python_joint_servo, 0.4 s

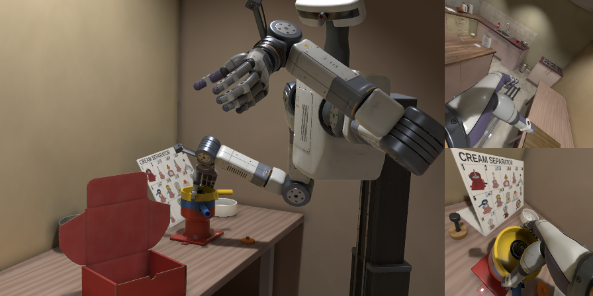R joints -10 21 26 117 -17 -101 84, 341 -559 162, 17 -13 -98, -28 -96 8, 96, tips 17 -20 119, 22 112 121, 4 109 125, -12 107 122, -28 103 103. L joints 2 88 35 130 42 -106 138, 448 512 626, 87 16 -46, 19 -98 1, 96, tips 15 12 123, 21 -106 124, 4 -106 125, -13 -107 122, -28 -104 102. Torso joints 841. Base. Camera 596 1618 723, -15 -97 -18, -99 15 3
right.servo_j([-0.182, 0.372, 0.449, 2.035, -0.295, -1.759, 1.458])
right.gripper.move(0.096)
right.move_thumb(0.017, -0.020, 0.119)
right.move_index(0.022, 0.112, 0.121)
right.move_middle(0.004, 0.109, 0.125)
right.move_ring(-0.012, 0.107, 0.122)
right.move_little(-0.028, 0.103, 0.103)
left.servo_j([0.037, 1.542, 0.612, 2.276, 0.727, -1.857, 2.416])
left.gripper.move(0.096)
left.move_thumb(0.015, 0.012, 0.123)
left.move_index(0.021, -0.106, 0.124)
left.move_middle(0.004, -0.106, 0.125)
left.move_ring(-0.013, -0.107, 0.122)
left.move_little(-0.028, -0.104, 0.102)
torso.move(0.841)
base.move(0.000, 0.000, 0.000)

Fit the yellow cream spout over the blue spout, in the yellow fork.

right.servo_j([-0.183, 0.369, 0.449, 2.032, -0.297, -1.756, 1.459])
right.move_thumb(0.011, -0.007, 0.122)
right.move_index(0.020, 0.087, 0.127)
right.move_middle(0.006, 0.095, 0.126)
right.move_ring(-0.011, 0.098, 0.124)
